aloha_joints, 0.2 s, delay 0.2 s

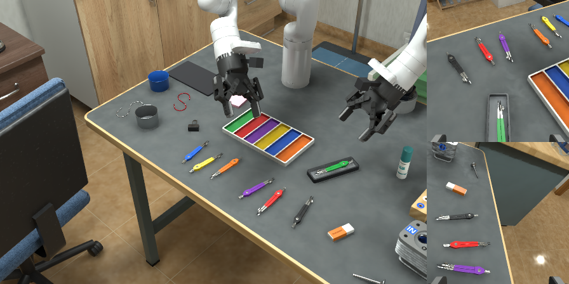R joints -11 23 5 129 89 -48 -3, 518 -223 983, 51 61 -61, 86 -28 43, 85. L joints 13 52 -77 140 -68 -76 51, 348 -2 923, 57 -36 -74, -54 -84 0, 85. Camera 1346 361 1752, -59 -49 -65, -60 80 -5
[0.235, 0.905, -1.347, 2.448, -1.190, -1.327, 0.899, 1.00, -0.198, 0.410, 0.083, 2.256, 1.549, -0.835, -0.049, 0.99]

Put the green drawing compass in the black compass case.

done
